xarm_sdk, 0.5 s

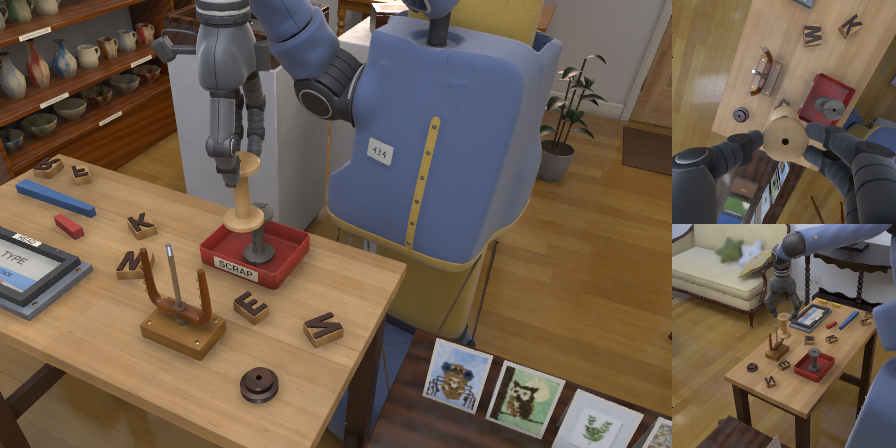R 603 -44 288, -1 1 -100, -88 -47 0, 48, tips 0 -36 176, 15 35 178, -15 35 178. Base. Camera 1063 384 646, -69 -41 -60, -54 84 4
arm.set_servo_cartesian([603.1, -44.5, 288.3, 179.9, 0.8, -62.1])
arm.set_gripper_position(269)
arm.move_thumb(0.0, -36.0, 176.4)
arm.move_index(15.2, 34.8, 178.2)
arm.move_middle(-15.2, 34.6, 177.8)
base.move(0.0, 0.0, 0.0)

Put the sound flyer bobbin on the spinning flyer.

arm.set_servo_cartesian([665.4, -77.1, 308.9, 180.1, 0.0, -62.1])
arm.set_gripper_position(187)
arm.move_thumb(0.0, -14.6, 170.4)
arm.move_index(15.2, 18.3, 174.2)
arm.move_middle(-15.2, 18.6, 173.8)
